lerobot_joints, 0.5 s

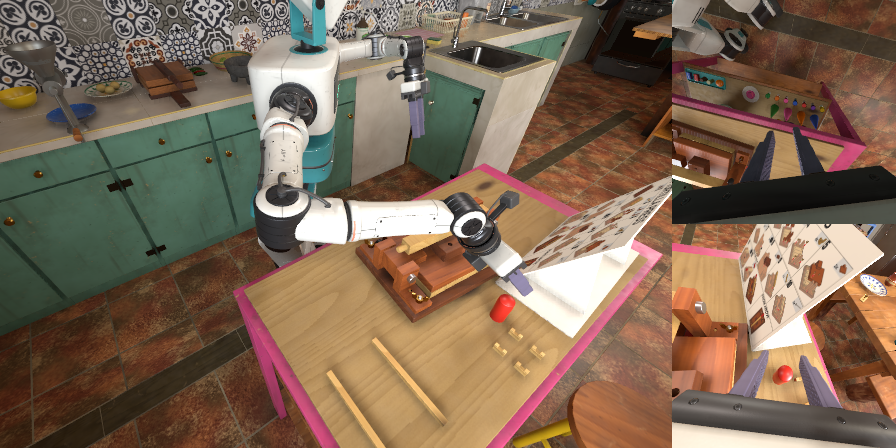R joints 65 85 -70 99 -97 45 -8, 560 -471 130, 65 10 -75, 33 -93 16, 56. L joints 85 49 -74 123 87 -81 46, 420 106 172, 21 -31 -93, 49 85 -17, 34. Torso joints 386. Base. Camera 200 -920 678, -4 73 -68, 100 7 1
{"right_j1.pos": 65.4, "right_j2.pos": 84.7, "right_j3.pos": -70.0, "right_j4.pos": 98.5, "right_j5.pos": -97.0, "right_j6.pos": 44.6, "right_j7.pos": -7.9, "right_grip.pos": 44, "left_j1.pos": 85.2, "left_j2.pos": 49.1, "left_j3.pos": -74.0, "left_j4.pos": 123.4, "left_j5.pos": 87.4, "left_j6.pos": -81.2, "left_j7.pos": 46.0, "left_grip.pos": 26, "t1.pos": 385.6, "forward.pos": 0.0, "left.pos": 0.0, "turn_left.pos": 0.0}

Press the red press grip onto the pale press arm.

{"right_j1.pos": 62.5, "right_j2.pos": 87.6, "right_j3.pos": -71.2, "right_j4.pos": 96.6, "right_j5.pos": -91.1, "right_j6.pos": 36.2, "right_j7.pos": -1.7, "right_grip.pos": 44, "left_j1.pos": 87.1, "left_j2.pos": 66.6, "left_j3.pos": -73.1, "left_j4.pos": 125.9, "left_j5.pos": 96.8, "left_j6.pos": -90.0, "left_j7.pos": 42.8, "left_grip.pos": 26, "t1.pos": 386.2, "forward.pos": 0.0, "left.pos": 0.0, "turn_left.pos": 0.0}
